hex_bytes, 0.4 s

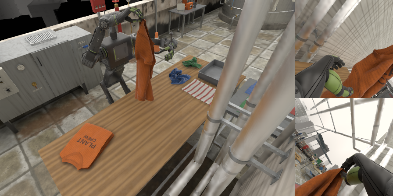R -55 332 1065, 91 41 -11, 42 -84 34, 0, tips 15 45 122, 22 60 125, 4 60 125, -13 54 121, -28 56 109. L 97 638 1181, -83 12 -55, -54 6 84, 74, tips 15 -2 124, 21 -92 125, 4 -92 125, -13 -92 122, -27 -91 109. Base. Camera 1113, -3 68 73, 100 4 0

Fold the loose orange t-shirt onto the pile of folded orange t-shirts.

84F8137E57449CB71CFFF80080080080080080080080080080080080080080080082280978669A82182934D8008008008007EF809800800800800800800800800800800800800
